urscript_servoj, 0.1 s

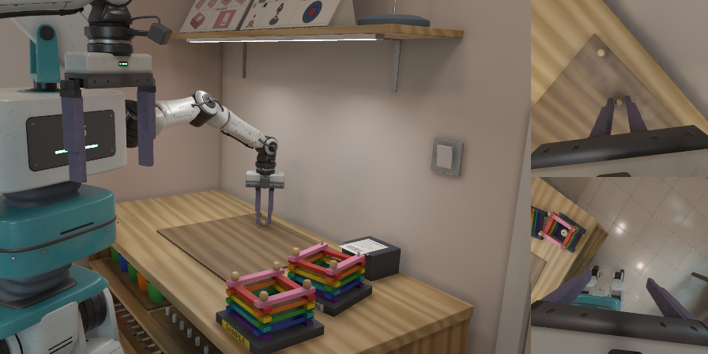R joints 137 31 -100 101 -47 98 -110, 356 -109 405, 0 0 -100, 0 -100 0, 128. L joints 51 98 -105 43 -43 61 49, 112 807 31, 0 0 -100, 89 45 0, 27. Torso joints 385. Base. Camera 925 -667 572, -47 85 -23, 87 49 3
servoj([2.3975, 0.5343, -1.7367, 1.7610, -0.8269, 1.7038, -1.9241]) # right
rq_move(0) # right
servoj([0.8986, 1.7154, -1.8306, 0.7555, -0.7539, 1.0701, 0.8486]) # left
rq_move(202) # left
set_torso([0.385])
set_base([0.000, 0.000, 0.0000])

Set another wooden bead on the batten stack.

servoj([0.8947, 1.6961, -1.8627, 0.7384, -0.7174, 1.0552, 0.8331]) # left
